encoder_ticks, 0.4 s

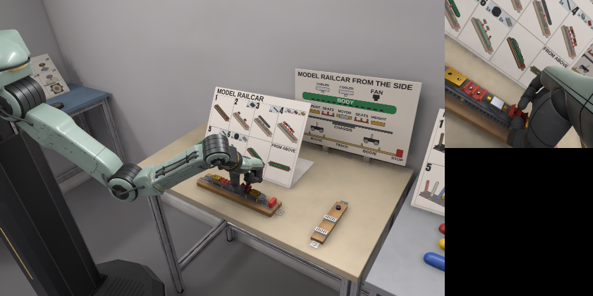R joints -3 39 81 34 -99 -52, 715 155 48, 1 3 -100, 40 92 3, 7, tips 22 37 129, 24 73 130, 8 54 76, -14 51 68. Torso joints 562. Base. Camera 976 -675 723, -32 80 -51, 95 30 -12
2017,2494,2969,2439,926,1460,7,22,37,129,24,73,130,8,54,76,-14,51,68,562,0,0,2048

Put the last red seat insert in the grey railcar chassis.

2016,2488,2962,2438,938,1453,0,22,41,127,24,69,129,8,54,76,-14,51,68,562,0,0,2048
